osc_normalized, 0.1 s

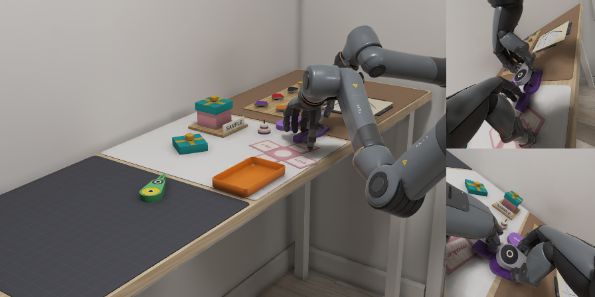R 620 -119 63, 3 5 -100, 100 -5 3, 34, tips 17 21 123, 26 73 125, 6 71 124, -14 68 121. L 601 -14 29, 12 -4 -99, -73 68 -12, 76, tips 17 -1 123, 28 -93 124, 6 -93 125, -17 -93 121. Camera -207 1451 659, 55 -75 -37, -81 -58 -2

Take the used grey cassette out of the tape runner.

[-0.009, -0.040, 0.008, 0.000, 0.000, 0.000, 0.61, 0.000, 0.000, 0.000, 0.000, 0.000, 0.000, 0.000, 0.000, 0.000, 0.000, 0.000, 0.000, 0.003, -0.003, 0.011, 0.000, 0.000, 0.000, -0.53, 0.000, 0.000, 0.000, 0.000, 0.000, 0.000, 0.000, 0.000, 0.000, 0.000, 0.000, 0.000]
